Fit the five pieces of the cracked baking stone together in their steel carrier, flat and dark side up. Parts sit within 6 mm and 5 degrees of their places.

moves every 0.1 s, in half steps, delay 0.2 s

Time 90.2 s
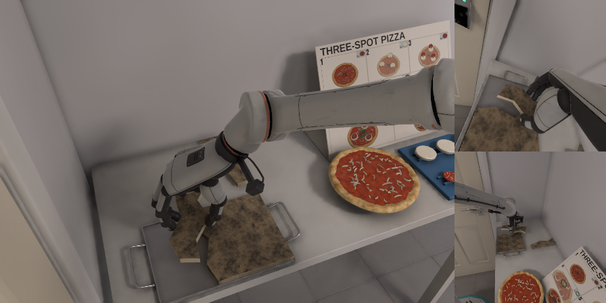C542 R478662374499600501400499496054t522533676i533612678m509605677r485561579l469560572e587557324

R484520477497474503500
R493514490
R499506498498498501500
R502502499
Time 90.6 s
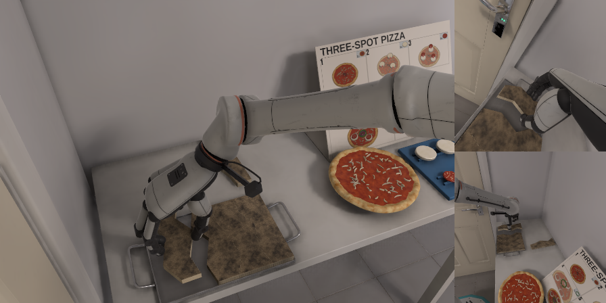C542 R472667366499600500406499466054t522534676i533612678m509605677r485561580l469560572e580561328

hold
R502498499
hold
hold
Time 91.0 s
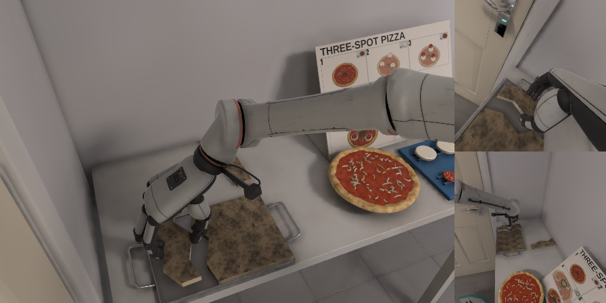C542 R471668366499600499406499466054t521534676i533612678m509605677r485561580l469560572e579562329

hold
R501500491506502504500
R501506482509504507500
R502510484
R502512495503500501500
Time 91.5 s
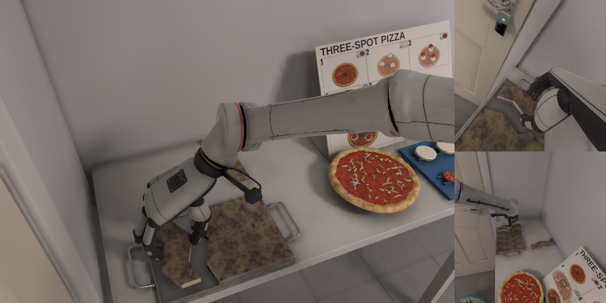C542 R471669364497600503406498467054t521534676i533612678m509605677r485561580l469560572e580561327

R504508498
R503502497
R503498497498500501500
R502502499495500498500
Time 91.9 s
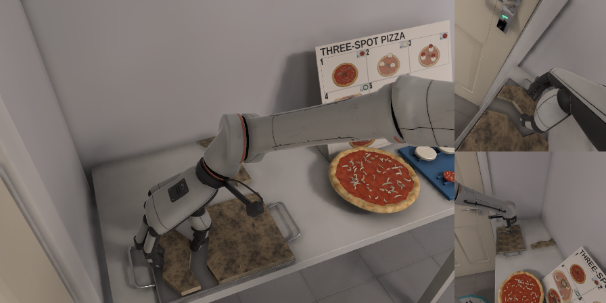C542 R471672363496600504406498467054t521534676i533612678m509605677r485561580l469560572e580561326

R501504502493500499500
R500506504495500498500t502521495i499489499m499489497
Rt501507499i500496500m500496499
Rt500499500i500501500m500501500
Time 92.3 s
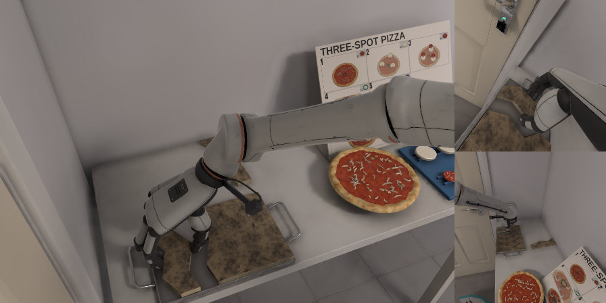C542 R471673363497600500406498467054t521534676i533612678m509605677r485561580l469560572e579562327

R502498499498500501500t500499500
R502498499t500499500i500502500m500502500
Rt500499500i500503500m500503500
Rt500493500i500506500m500506500r500499502l500499502
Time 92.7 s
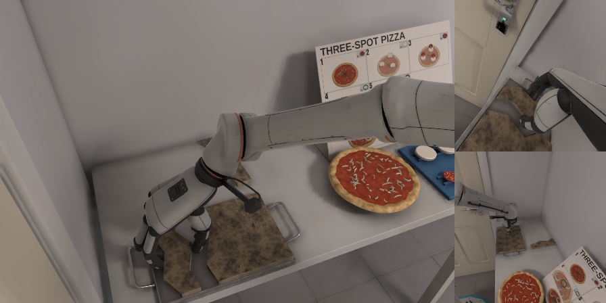C542 R471673363498600499406498467058t521531677i534613678m509607678r485561580l469560572e578562328

Rt500485500i500510500m500510500r501496505l501496504
Rt500487500i500506500m500507500r500498508l501498506
Ri500501500r500499506l501498508
Rr500500503l501499506
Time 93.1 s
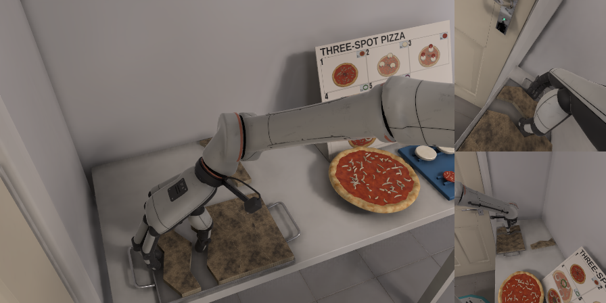C542 R471673363498600499406498467077t521520677i534622678m509615678r486558583l469557575e578562328

Rt500498500r500500503l501499505
Rt500498500i500498500r500500503
Ri500497500r500500503l501500502
Rt500497500i500496500r500500503
